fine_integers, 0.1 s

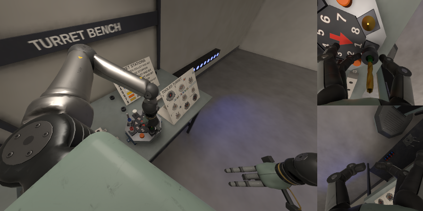R 372 -263 202, -3 5 -100, -51 86 6, 18, tips 0 -19 129, 23 102 129, 0 17 131, -23 102 129. L 371 254 123, 0 1 -100, 3 -100 -1, 43, tips 0 32 145, 23 -78 145, 0 -29 146, -23 -78 145. Base. Head 32 50. Camera 120 42 746, 54 34 -77, 54 -84 0
37174,-26337,20197,8276,-30145,-928,1848,0,-1868,12866,2303,10229,12921,0,1750,13075,-2303,10246,12908,37057,25390,12285,-31298,-543,35,4345,0,3177,14486,2303,-7784,14478,0,-2938,14646,-2303,-7786,14477,0,0,0,5664,8724

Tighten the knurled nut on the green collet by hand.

37175,-26353,20209,8273,-30145,-916,1823,0,-1913,12873,2303,10229,12913,0,1738,13069,-2303,10255,12899,37150,25377,12322,-30277,-7967,90,4570,0,3253,14487,2303,-8284,14278,0,-3042,14663,-2303,-8286,14277,-6,3,2,5656,8725
